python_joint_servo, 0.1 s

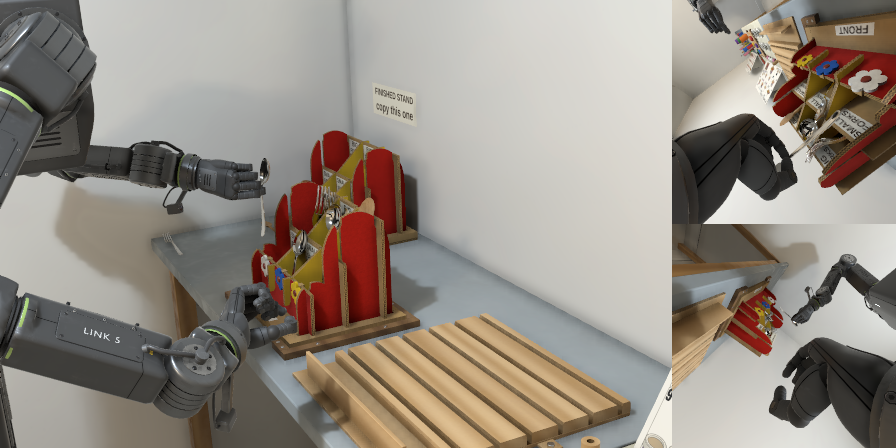R joints -49 39 16 103 -19 56 -33, 318 -328 149, 99 13 -1, -13 99 11, 6, tips 14 26 90, 15 53 92, 5 36 62, -9 34 55, -18 33 50. L joints -10 47 -38 133 -37 -26 -21, 417 122 195, 98 12 -17, -11 99 6, 0, tips 15 -31 90, 16 -43 92, 5 -37 54, -9 -36 48, -18 -35 44. Torso joints 826. Base. Camera 20 -1359 612, 32 90 -31, 93 -35 -6
right.servo_j([-0.859, 0.688, 0.277, 1.804, -0.338, 0.985, -0.576])
right.gripper.move(0.006)
right.move_thumb(0.014, 0.026, 0.090)
right.move_index(0.015, 0.053, 0.092)
right.move_middle(0.005, 0.036, 0.062)
right.move_ring(-0.009, 0.034, 0.055)
right.move_little(-0.018, 0.033, 0.050)
left.servo_j([-0.179, 0.825, -0.665, 2.318, -0.641, -0.447, -0.365])
left.gripper.move(0.000)
left.move_thumb(0.015, -0.031, 0.090)
left.move_index(0.016, -0.043, 0.092)
left.move_middle(0.005, -0.037, 0.054)
left.move_ring(-0.009, -0.036, 0.048)
left.move_little(-0.018, -0.035, 0.044)
torso.move(0.826)
base.move(0.000, 0.000, 0.000)

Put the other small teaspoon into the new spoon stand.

right.servo_j([-0.858, 0.688, 0.277, 1.803, -0.338, 0.986, -0.576])
right.move_index(0.015, 0.052, 0.092)
right.move_middle(0.005, 0.037, 0.062)
left.servo_j([0.019, 0.664, -0.855, 2.259, -0.560, -0.579, -0.511])
left.move_thumb(0.016, -0.034, 0.089)
left.move_index(0.017, -0.040, 0.090)
